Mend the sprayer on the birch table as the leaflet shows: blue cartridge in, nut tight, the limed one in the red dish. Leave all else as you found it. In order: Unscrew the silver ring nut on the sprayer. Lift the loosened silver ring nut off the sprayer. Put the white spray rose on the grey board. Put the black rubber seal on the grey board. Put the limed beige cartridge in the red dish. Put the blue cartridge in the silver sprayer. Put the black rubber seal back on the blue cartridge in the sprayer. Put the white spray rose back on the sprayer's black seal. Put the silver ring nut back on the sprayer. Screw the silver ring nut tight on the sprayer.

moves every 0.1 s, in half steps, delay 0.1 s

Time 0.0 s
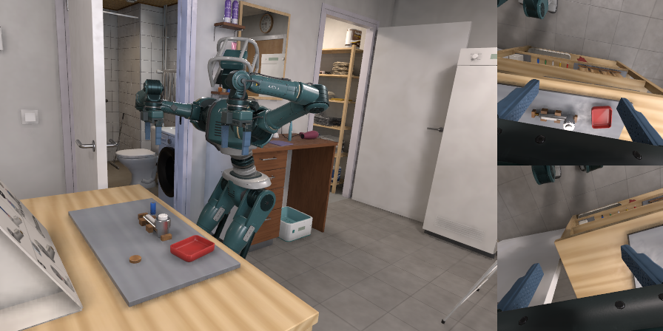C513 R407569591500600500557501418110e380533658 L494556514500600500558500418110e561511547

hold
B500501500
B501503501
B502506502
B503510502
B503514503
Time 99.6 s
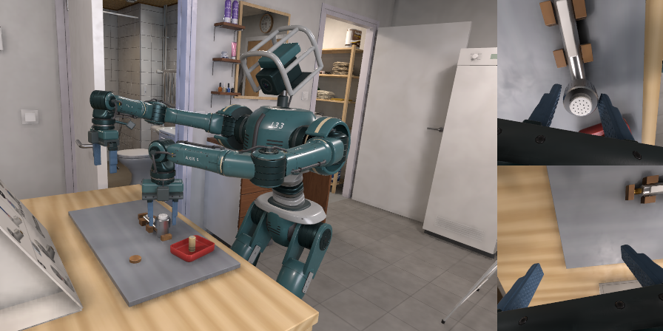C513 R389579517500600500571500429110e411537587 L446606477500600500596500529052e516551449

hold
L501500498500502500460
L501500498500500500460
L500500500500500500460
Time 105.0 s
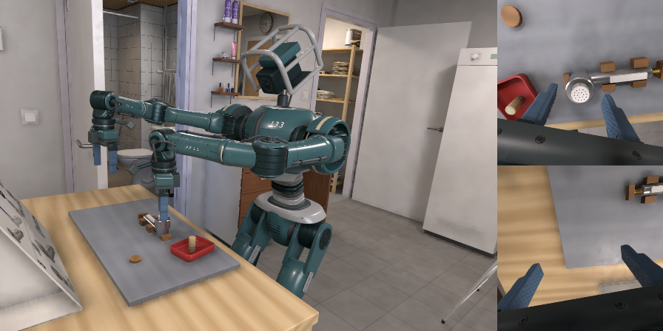C513 R389580517500600500571500429110e411537587 L447597477500600500470500595062e517545449

L555438460500500500540e552466460
L567448448500500500536e567470454
L572452448e570476456
L572456448e572482460
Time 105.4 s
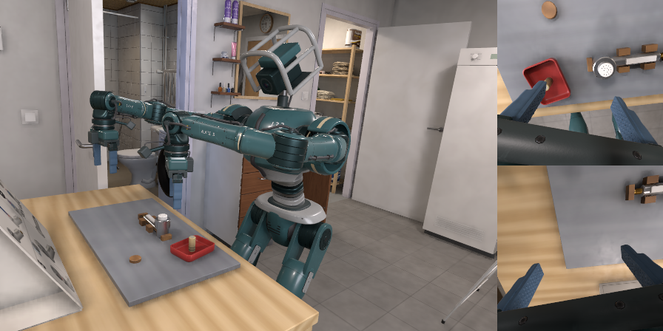C513 R389580517500600500571500429110e411537587 L458585468499600500470500595096e526538442

L570458451e570486466
L556468458e557488476
L538476471
L520488485
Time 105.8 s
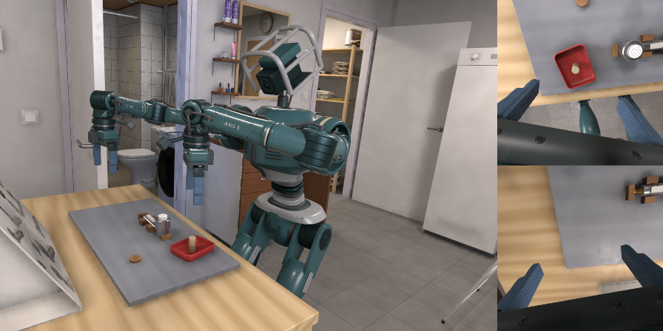C513 R389580517500600500571500429110e411537587 L471577459499600500470500595110e541535435

hold
hold
hold
hold
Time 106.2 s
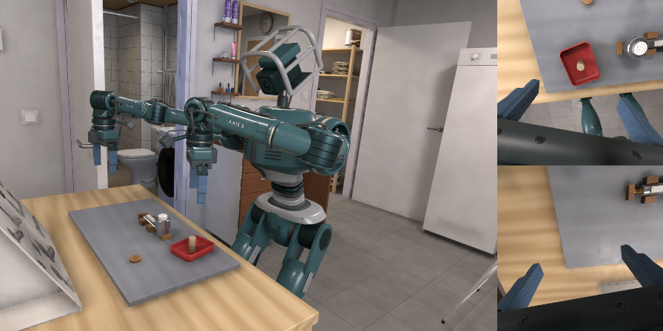C513 R389580517500600500571500429110e411537587 L473576458500600500470500595110e543534434

hold
hold
hold
hold
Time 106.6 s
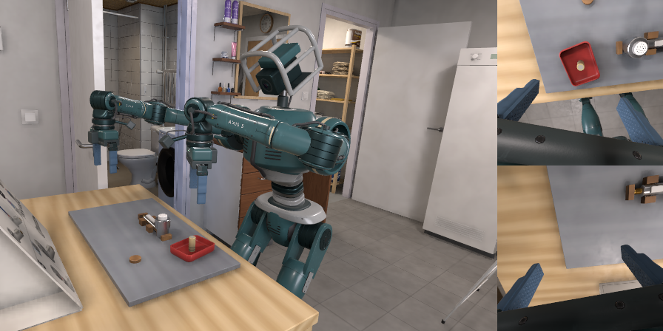C513 R389580517500600500571500429110e411537587 L473576458500600500470500595110e543534434

hold
